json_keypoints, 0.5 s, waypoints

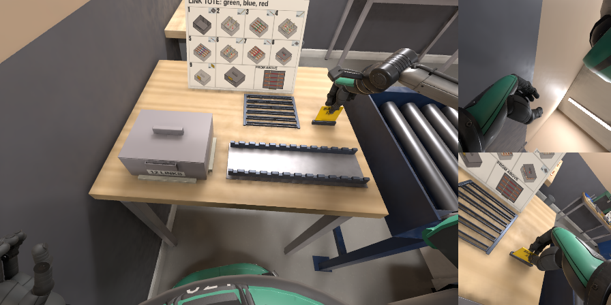R 533 -422 69, 0 0 -100, 97 -23 0, 0, tips 15 41 124, 24 53 125, 6 54 125, -9 41 57, -20 39 53. L 205 245 193, 65 -45 61, -16 -87 -46, 21, tips 15 -29 124, 21 -64 126, 4 -65 125, -12 -65 122, -28 -67 110. Base. Head -10 49. Camera 114 -13 482, 58 -11 -81, -17 -99 1
{"right": {"points": [534.0, -421.7, 188.7, 523.7, -419.8, 68.7, 543.2, -424.4, 68.6], "thumb": [15.1, 40.7, 124.3], "index": [24.3, 52.7, 125.4], "middle": [6.4, 53.9, 125.1], "ring": [-9.4, 41.4, 57.3], "little": [-20.4, 38.9, 53.2]}, "left": {"points": [127.0, 298.4, 119.0, 201.6, 226.8, 183.3, 208.3, 262.4, 202.2], "thumb": [15.1, -28.9, 124.3], "index": [21.0, -64.5, 125.6], "middle": [4.1, -65.0, 125.4], "ring": [-12.4, -65.3, 121.7], "little": [-27.8, -67.4, 109.6]}, "base": [0.0, 0.0, 0.000], "head": [-0.168, 0.850]}

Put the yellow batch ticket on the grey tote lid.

{"right": {"points": [491.6, -247.0, 245.1, 481.5, -250.6, 125.1, 500.9, -255.5, 125.3], "thumb": [16.1, 51.8, 120.8], "index": [22.3, 46.3, 123.3], "middle": [5.8, 49.6, 123.1], "ring": [-9.5, 41.0, 57.5], "little": [-19.8, 38.7, 53.7]}, "left": {"points": [127.1, 298.6, 119.0, 201.7, 227.0, 183.2, 208.4, 262.6, 202.2], "thumb": [15.2, -29.0, 124.4], "little": [-27.8, -67.3, 109.6]}}
